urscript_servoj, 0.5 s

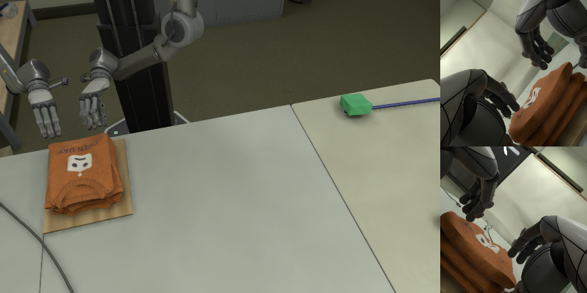R joints 1 40 -60 81 -114 -37 143, 424 -146 94, 64 22 -74, 62 41 66, 50, tips 13 18 134, 25 84 135, 6 84 135, -11 84 131. L joints 21 8 -108 70 -50 -98 111, 381 -25 93, 65 21 -73, -76 16 -63, 50, tips 13 -18 134, 25 -84 136, 7 -84 136, -11 -84 131. Torso joints 938. Base. Camera 1136 387 905, -64 -1 -77, -2 100 0
servoj([0.0120, 0.6963, -1.0546, 1.4120, -1.9916, -0.6471, 2.4974]) # right
rq_move(132) # right
set_thumb([0.013, 0.018, 0.134]) # right
set_index([0.025, 0.084, 0.135]) # right
set_middle([0.006, 0.084, 0.135]) # right
set_ring([-0.011, 0.084, 0.131]) # right
servoj([0.3659, 0.1436, -1.8817, 1.2226, -0.8806, -1.7123, 1.9404]) # left
rq_move(132) # left
set_thumb([0.013, -0.018, 0.134]) # left
set_index([0.025, -0.084, 0.136]) # left
set_middle([0.007, -0.084, 0.136]) # left
set_ring([-0.011, -0.084, 0.131]) # left
set_torso([0.938])
set_base([0.000, 0.000, 0.0000])

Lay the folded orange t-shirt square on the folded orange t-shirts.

servoj([-0.0688, 0.7292, -0.9624, 1.5706, -1.8076, -0.4664, 2.2800]) # right
set_thumb([0.014, 0.017, 0.134]) # right
set_index([0.025, 0.085, 0.135]) # right
servoj([0.3678, 0.1941, -1.8389, 1.4098, -0.8277, -1.7043, 1.8525]) # left
set_thumb([0.013, -0.017, 0.134]) # left
set_index([0.025, -0.084, 0.135]) # left
set_middle([0.007, -0.085, 0.135]) # left
set_base([0.000, 0.000, 0.0001])
